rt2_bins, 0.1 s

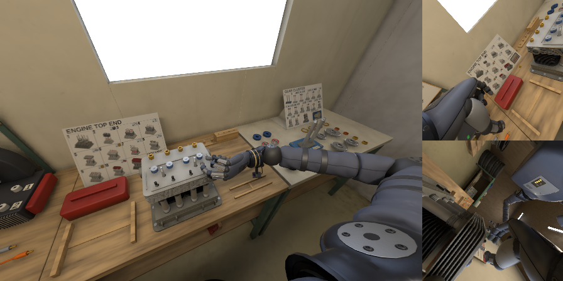R 433 -147 271, 72 69 -1, -69 72 0, 24, tips 15 27 124, 24 67 125, 7 66 125, -10 40 66, -22 39 60. L 470 371 351, -1 0 -100, -91 42 1, 43, tips 15 -7 125, 15 -87 126, 6 -43 74, -10 -40 66, -21 -39 60. Base. Head -23 39. Camera 129 -34 627, 72 -31 -63, -39 -92 0

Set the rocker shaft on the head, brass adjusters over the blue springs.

0 134 124 131 131 136 118 189 128 127 128 128 128 128 128 129 128 128 128 128 128 128 128 128 128 128 128 128 128 142 128 128 128 128 128 128 128 128 128 128 128 128 128 128 128 128 128 128 128 128
